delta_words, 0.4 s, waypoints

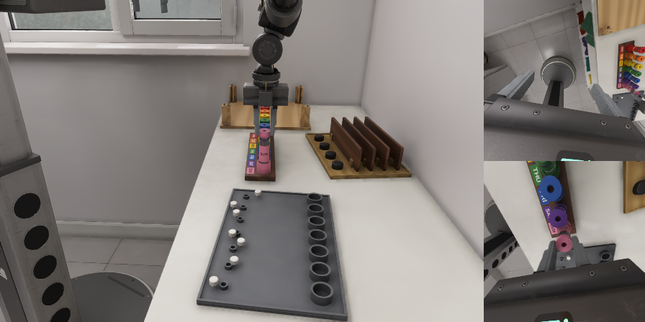R 60 336 909, 0 100 0, 100 0 -6, 29. L -295 55 1279, 0 100 0, 85 0 -52, 110. Camera 473, 0 42 91, 100 0 0

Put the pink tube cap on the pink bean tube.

R down 12 near 1 tipaway 0 close 29 L right 0
